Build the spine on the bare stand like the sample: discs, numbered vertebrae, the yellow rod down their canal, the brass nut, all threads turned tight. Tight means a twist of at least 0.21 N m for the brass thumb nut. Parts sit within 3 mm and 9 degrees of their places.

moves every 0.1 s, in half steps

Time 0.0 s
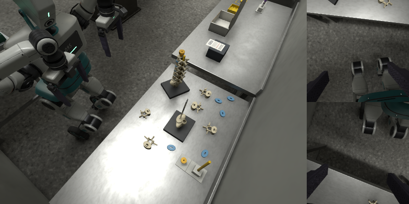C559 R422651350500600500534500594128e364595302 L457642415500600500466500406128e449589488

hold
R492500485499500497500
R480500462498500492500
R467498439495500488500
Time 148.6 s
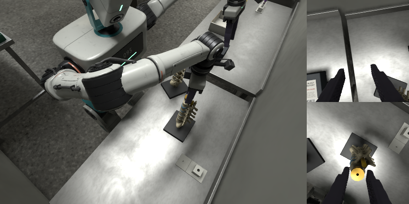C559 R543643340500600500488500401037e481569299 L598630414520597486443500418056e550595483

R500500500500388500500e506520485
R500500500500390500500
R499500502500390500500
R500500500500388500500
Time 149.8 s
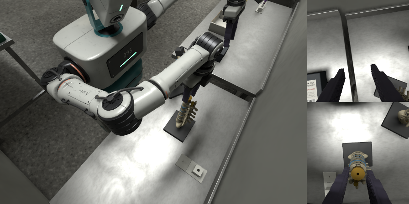C559 R543643340500600501564499577037e485585292 L598630414520597486443500418056e550595483

R500500500500390500500
R500500500498398499463
R500500500498436499500
R500500500499478502500
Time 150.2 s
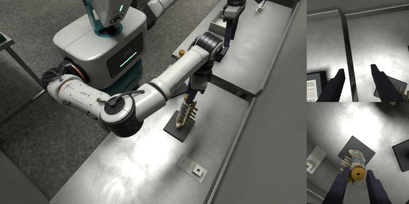C559 R543643340500600500510500600036e486587291 L598630414520597486443500418056e550595483

hold
R501500498500500500500
hold
R501500498500508500500
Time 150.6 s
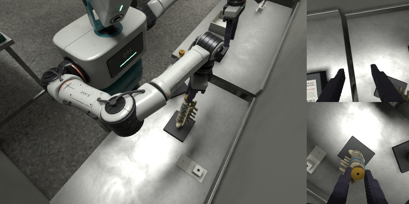C559 R543643340500600500510500600028e487587292 L598630414520597486443500418056e550595483

R501500498500548500500
R501500498500592500500
R500500500500612500500
R500500500500614500500e493476505
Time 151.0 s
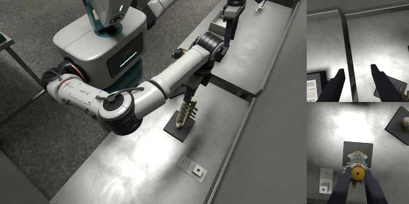C559 R543643340500600500570500571028e486585292 L598630414520597486443500418056e550595483

R500500500500614500500
R500500500500614500500
R500500500500616500500
R500500500500616500500
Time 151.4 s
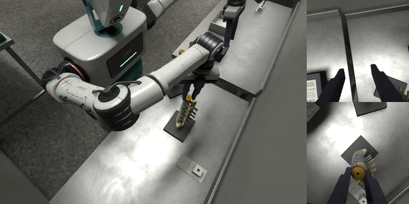C559 R543643340500600500600500503028e484581293 L598630414520597486443500418056e550595483

R502500501500614500500e493474510
R502500501500614500500
R502500501500616500500
R503500499500616500500
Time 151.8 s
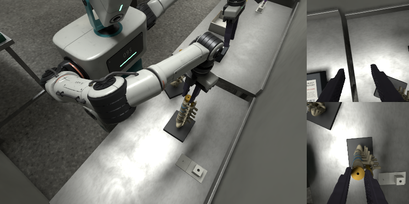C559 R543643340500600500559500419028e482575295 L598630414520597486443500418056e550595483

R503500499500616500500e491472516
R503500499500616500500
R503500499498616499500
R503500499498616499500
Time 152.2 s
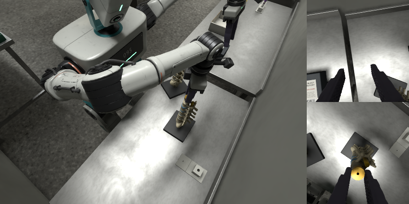C559 R543643340500600501476501403028e481570298 L598630414520597486443500418056e550595483

R503500499498616499500
R504500497498616499500e490468527
R504500497500616500500
R500500500500616500500
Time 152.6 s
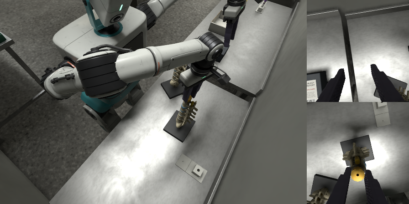C559 R543643340500600501410500456029e478564303 L598630414520597486443500418056e550595483

R499500502499616502500
R499500502500608500500
R500500500500568500500
R502500501500524500500
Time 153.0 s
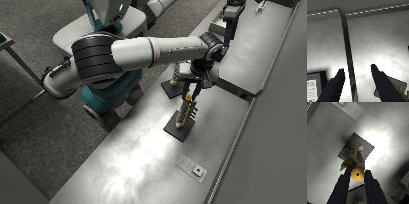C559 R543643340500600500401500515029e477559308 L598630414520597486443500418056e550595483

hold
hold
R501500498500504500510
hold
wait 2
